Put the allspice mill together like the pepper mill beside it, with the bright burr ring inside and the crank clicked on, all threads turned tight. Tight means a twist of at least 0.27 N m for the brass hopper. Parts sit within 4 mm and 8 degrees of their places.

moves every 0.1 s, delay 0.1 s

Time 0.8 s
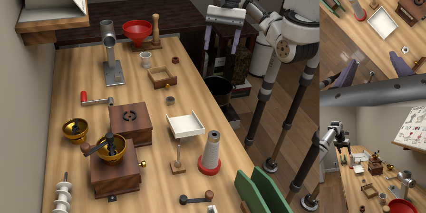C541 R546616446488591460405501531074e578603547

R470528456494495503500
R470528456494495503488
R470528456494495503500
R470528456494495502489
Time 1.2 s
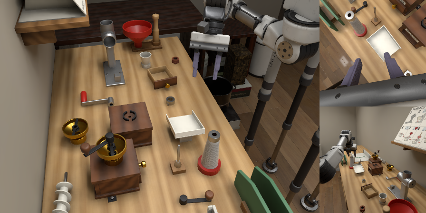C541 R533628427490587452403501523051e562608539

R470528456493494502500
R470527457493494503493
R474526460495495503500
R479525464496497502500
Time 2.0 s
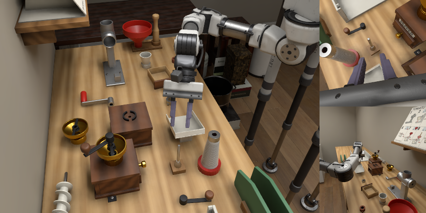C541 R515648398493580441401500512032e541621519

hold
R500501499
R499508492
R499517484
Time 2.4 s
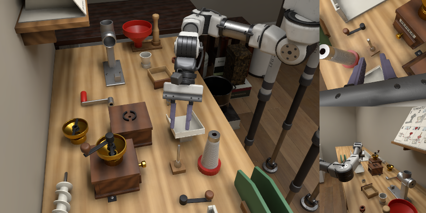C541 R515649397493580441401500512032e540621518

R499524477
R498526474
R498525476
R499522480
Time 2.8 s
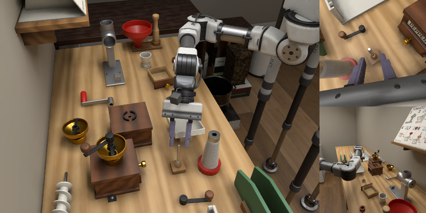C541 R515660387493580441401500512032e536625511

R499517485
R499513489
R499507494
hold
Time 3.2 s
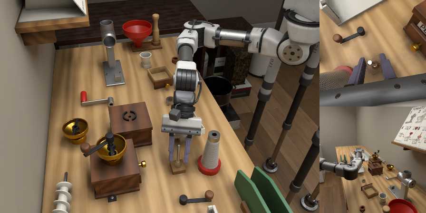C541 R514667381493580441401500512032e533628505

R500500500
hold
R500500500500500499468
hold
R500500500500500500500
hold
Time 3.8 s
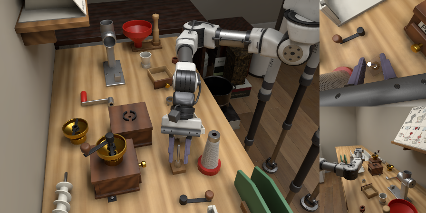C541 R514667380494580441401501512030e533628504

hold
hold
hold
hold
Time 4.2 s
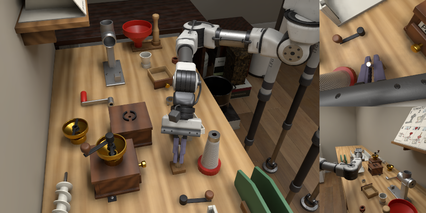C541 R514667380493580441401501512007e533628504

R500490500
R499479501500501500500
R493473505500506500500
R486470511499513500500
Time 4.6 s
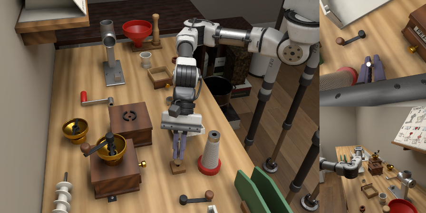C541 R514661381492580441401501514007e533626504

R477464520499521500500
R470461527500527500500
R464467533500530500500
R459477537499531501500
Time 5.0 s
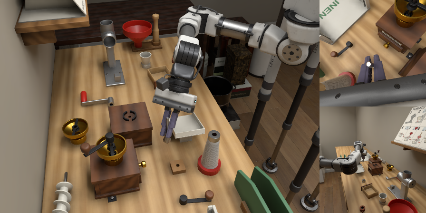C541 R503646390473580446411501546007e535616509

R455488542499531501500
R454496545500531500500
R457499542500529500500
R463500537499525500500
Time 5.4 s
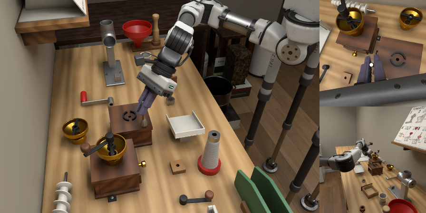C541 R483642408452580464441501581007e539608515

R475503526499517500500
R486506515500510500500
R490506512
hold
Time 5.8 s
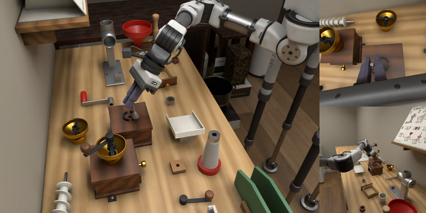C541 R475643416446580472461506592008e540608516

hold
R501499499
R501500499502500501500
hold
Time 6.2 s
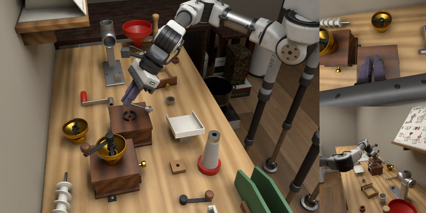C541 R473643418445580475461502592007e540607516

R500501500501500499500
R500503500502500495500
R501504500503500493500
R501503500504500493500
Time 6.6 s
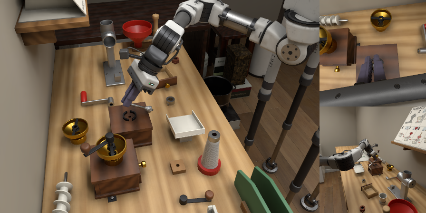C541 R473644418448583477461501592007e539606515

R501503501505500493500
R501503501505500493500
R500505501503501495500
R500507500502501497500
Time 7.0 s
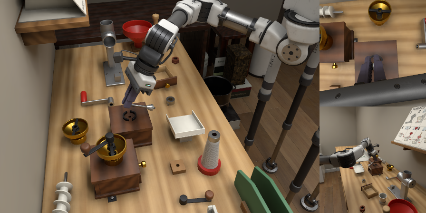C541 R474646418457589483461499592007e537604510

R501509500
R500509500
R500507500
hold
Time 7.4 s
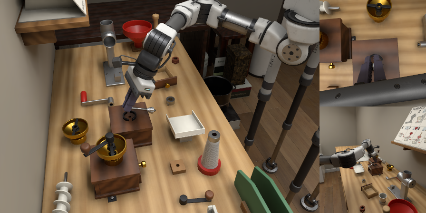C541 R474650418458590485462498592007e536605509

R500501500
hold
hold
R500500500500500500523
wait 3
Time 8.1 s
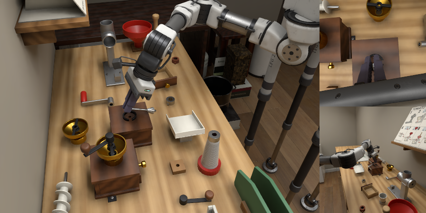C541 R474650418458590485462498592008e536605509

hold
hold
R503496501
R509488504
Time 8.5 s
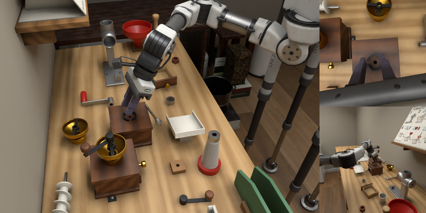C541 R474650418458590485462498592030e536605509

R516483508500502501500
R521481511500505501500
R525489519500511501505
R527502528500521502500
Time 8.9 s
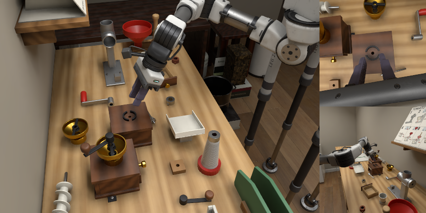C541 R482643422456589487467498594030e539602513

R528512535500528503509e514496518
R529515538500530504500
R530516538500530504507
R530515538500531503500
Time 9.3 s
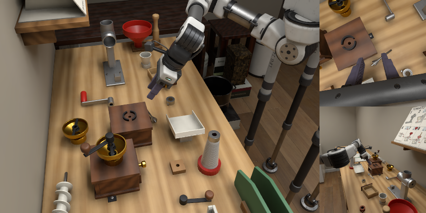C541 R494647438450586506507497600044e546599521

R531515538500531503504
R531515538500531504500
R528516535501528503500e508492506
R522518528501522502500e506493505
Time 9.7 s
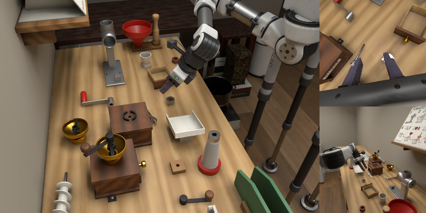C541 R507654454453583528551500586048e550598526

R514518519500515501500
R505517510500507500500
R500512504500502500503
R500505501
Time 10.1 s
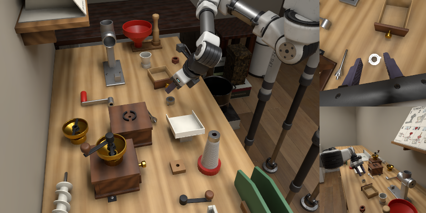C541 R512661461457583537565500576048e552598528

hold
R500500500
hold
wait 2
R498510501
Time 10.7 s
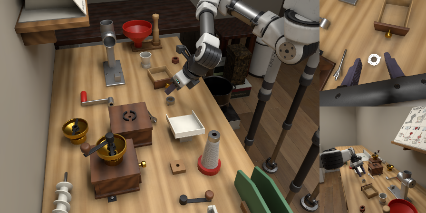C541 R512662461457583537565500576051e552598528

R496521502
R495525502501500499500
R495524502
R496520502500500500500
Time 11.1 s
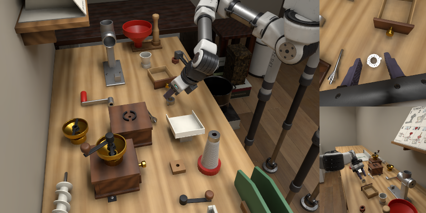C541 R510669462458583537565499576051e550602527

R498515502
R499508501
R500503501
hold
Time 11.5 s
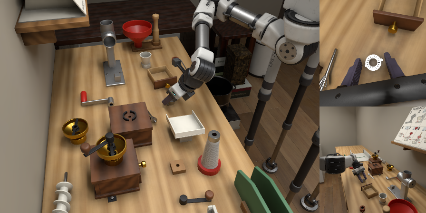C541 R509675462458583537566499576051e549605527

hold
R500500500500500500460
R500500500500500500460
R500500500500500500460
hold
R500500500500500500460
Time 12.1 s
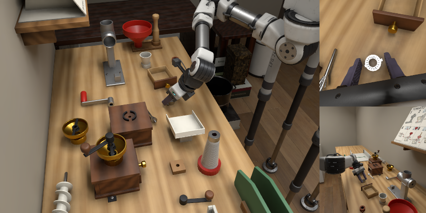C541 R509676463458583537566499576047e550605527

R500500500500500500490
R500500500500500500490
R500500500500500500490
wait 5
R500499500500500500510
R500499500500500500508
R500500500
hold
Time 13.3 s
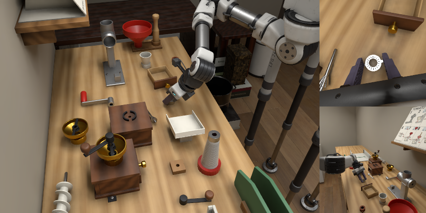C541 R509675463458583537565499576043e550605527

hold
hold
R501495499
R502486498
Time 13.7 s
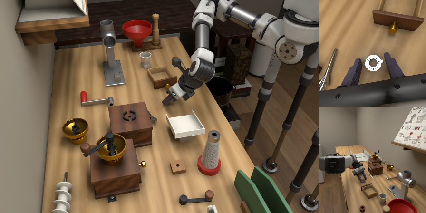C541 R509676463458583537565499576051e550605527

R503477497
R503469497
R503465497
R502464498
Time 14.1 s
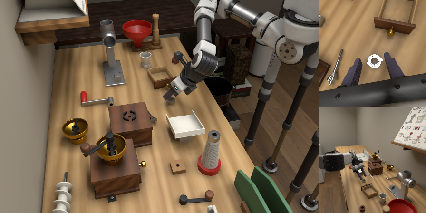C541 R510666462458583537565499576051e551600527

R501469499
R500478500
R499488500
R500495500
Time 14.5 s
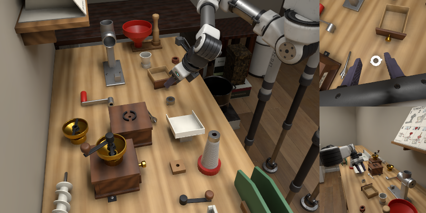C541 R511653461458583537565499576051e553594528

R500499500
hold
hold
R500508500
R500516500
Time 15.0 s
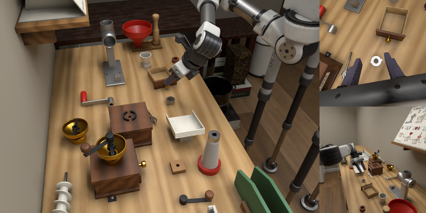C541 R511652461458583537565499576051e553593528

R500522500
R500524500
R500520500
R500514500
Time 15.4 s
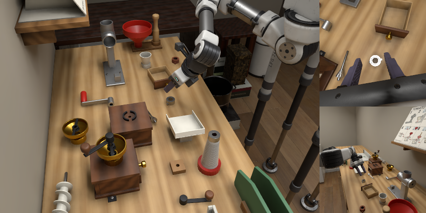C541 R511661461458583537565499576051e552597527

R500507500
hold
hold
hold
R499508501
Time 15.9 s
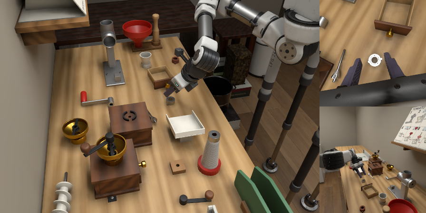C541 R511664461458583537565499576051e551599527

R497516503
R497519503
R498518502
R498516502
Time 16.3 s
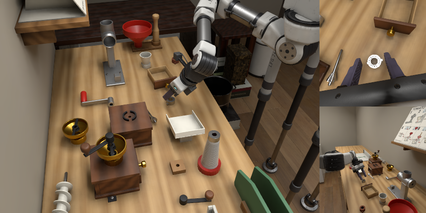C541 R510670462458583537565499576051e550602527

R498513502
R499507501
hold
hold
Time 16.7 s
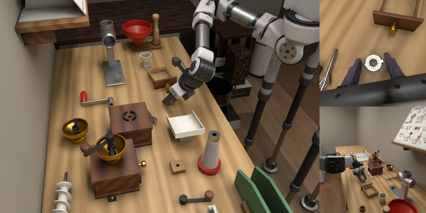C541 R509675462458583537566499576051e550605527

R500500500500500500460
R500500500500500500460
R500500500500500500460
hold
R500500500500500500461
hold
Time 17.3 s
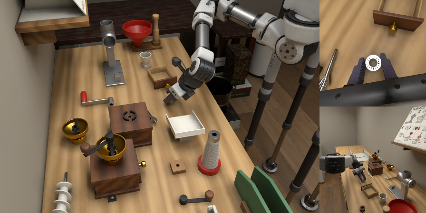C541 R509675462458583537565499576034e550605527

hold
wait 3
R502490499
R502479497
R499470492500497500500
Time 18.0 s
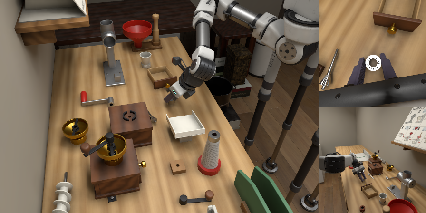C541 R510672462458583537565499576033e550604527

R494465487500494500500
R485463479500487500500
R475462471500480500500
R470462466500477500500
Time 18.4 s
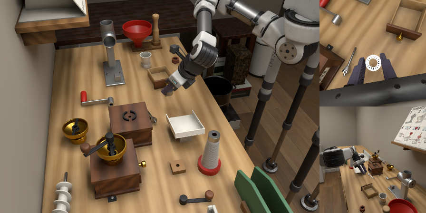C541 R505657455453583531554499584033e550597526

R469463464500477500500
R468465464500476500500
R467468463500476500500
R467471461500476500500
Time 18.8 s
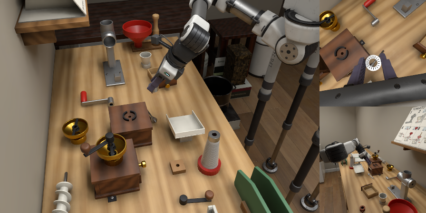C541 R492642440446583513521499598033e547592520

R467473460500476501500
R469477464499479501500
R473482470499482500500
R482491480500488500500
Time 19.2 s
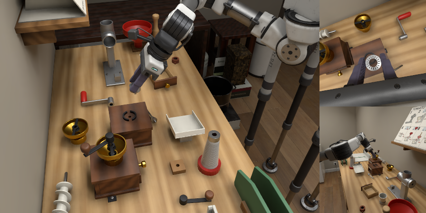C541 R478631423445583494488500599033e542591512

R491498489500493501500
R497501496
R499501499
hold
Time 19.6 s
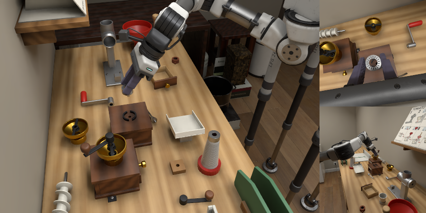C541 R474630419446583489479500598033e539592509

hold
R500508500
R500517500500500499500
R500524500
